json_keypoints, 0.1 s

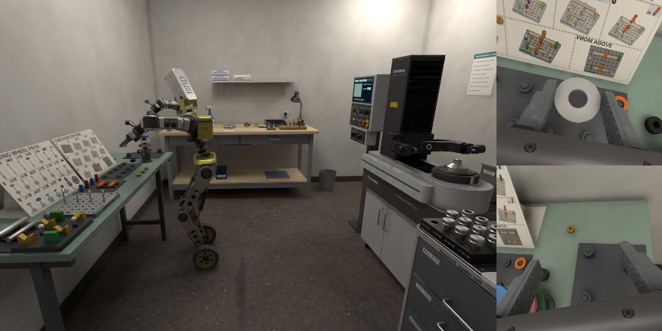R 422 -216 263, 76 11 -64, 14 -99 -1, 86. L 481 157 148, 76 -9 -64, -12 -99 -1, 50. Base. Camera -49 2057 501, -16 -95 -27, -99 17 0
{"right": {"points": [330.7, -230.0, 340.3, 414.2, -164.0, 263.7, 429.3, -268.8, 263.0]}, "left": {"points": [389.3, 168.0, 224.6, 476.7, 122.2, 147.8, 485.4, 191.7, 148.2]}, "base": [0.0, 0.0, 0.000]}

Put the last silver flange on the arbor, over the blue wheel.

{"right": {"points": [341.6, -261.4, 340.6, 420.9, -191.0, 263.3, 442.4, -294.8, 263.5]}, "left": {"points": [370.8, 127.0, 254.5, 457.3, 84.2, 177.1, 465.8, 143.6, 177.0]}, "base": [-0.1, 0.2, 0.000]}
